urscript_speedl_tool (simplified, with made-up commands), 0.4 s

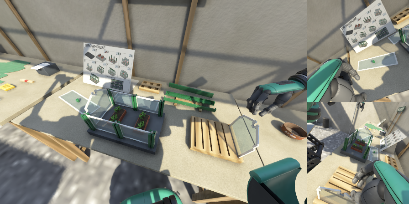R 412 286 256, -21 93 -29, -95 -13 27, 15, tips 15 32 124, 24 62 126, 6 62 125, -10 40 66, -21 39 60. L -541 175 253, 0 100 0, -10 0 -99, 19, tips 15 -23 124, 15 -70 125, 7 -44 74, -10 -40 66, -21 -39 59. Base. Head -14 37. Camera 494, 2 69 72, 100 -3 0

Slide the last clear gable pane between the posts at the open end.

right: speedl(in_tool([-0.004, -0.024, 0.005, 0.01, 0.00, -0.01]), a=5)
right: rq_move(215)
right: set_thumb([0.000, 0.000, 0.000])
right: set_index([0.000, 0.000, 0.000])
right: set_middle([0.000, 0.000, 0.000])
right: set_ring([0.000, 0.000, 0.000])
right: set_little([0.000, 0.000, 0.000])
left: speedl(in_tool([0.000, 0.000, 0.000, 0.00, 0.00, 0.00]), a=5)
left: rq_move(205)
left: set_thumb([0.000, 0.000, 0.000])
left: set_index([0.000, 0.000, 0.000])
left: set_middle([0.000, 0.000, 0.000])
left: set_ring([0.000, 0.000, 0.000])
left: set_little([0.000, 0.000, 0.000])
set_base([0.000, 0.000, 0.000])
set_head([0.00, 0.00])
